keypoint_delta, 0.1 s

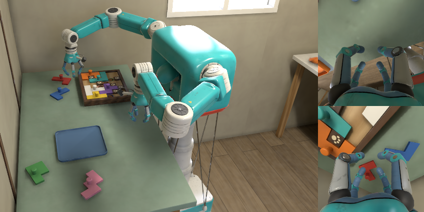R -425 902 1654, 1 100 0, -96 1 -26, 44, tips 0 -29 123, 29 0 123, 0 28 123, -28 0 123. L -29 816 1146, -1 100 -1, -61 0 80, 45, tips 0 29 123, 29 0 123, 0 -29 123, -29 0 123. Base. Camera 993, 3 55 83, 100 -6 0

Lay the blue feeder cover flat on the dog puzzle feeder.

R466502455506500482493500517t500500500i501500500m500501500r500500500 L500499500502501497497501504t500499500i499500500m500500500r500500500 B500500500
